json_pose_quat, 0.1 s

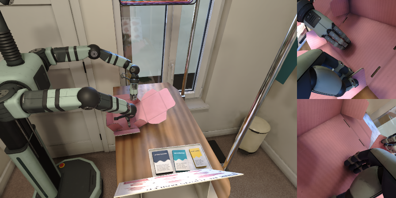R 533 -6 874, 1 0 -100, 1 100 0, 66, tips 11 0 105, 17 78 105, 3 79 104, -10 80 102. L 579 156 928, -7 16 -99, 10 98 15, 0, tips 14 -33 104, 18 -44 106, 4 -43 104, -10 -41 102. Base. Camera 491 -814 1661, 17 78 -60, 98 -20 1
{"right": {"position": [0.533, -0.006, 0.874], "rotation": [0.005, 0.004, 1.000, 0.001], "gripper": 0.066, "thumb": [0.011, 0.000, 0.105], "index": [0.017, 0.078, 0.105], "middle": [0.003, 0.079, 0.104], "ring": [-0.010, 0.080, 0.102]}, "left": {"position": [0.579, 0.156, 0.928], "rotation": [0.039, -0.048, -0.995, -0.076], "gripper": 0.000, "thumb": [0.014, -0.033, 0.104], "index": [0.018, -0.044, 0.106], "middle": [0.004, -0.043, 0.104], "ring": [-0.010, -0.041, 0.102]}, "base": [0.000, 0.000, 0.000]}

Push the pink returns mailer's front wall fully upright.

{"right": {"position": [0.529, -0.008, 0.866], "rotation": [-0.021, 0.004, 1.000, -0.002], "thumb": [0.012, 0.001, 0.105], "index": [0.018, 0.079, 0.105], "middle": [0.003, 0.079, 0.106]}, "left": {"position": [0.560, 0.154, 0.922], "rotation": [-0.022, -0.065, -0.994, -0.081], "thumb": [0.016, -0.061, 0.089], "index": [0.016, -0.023, 0.096], "middle": [0.003, -0.038, 0.101], "ring": [-0.010, -0.038, 0.101]}}
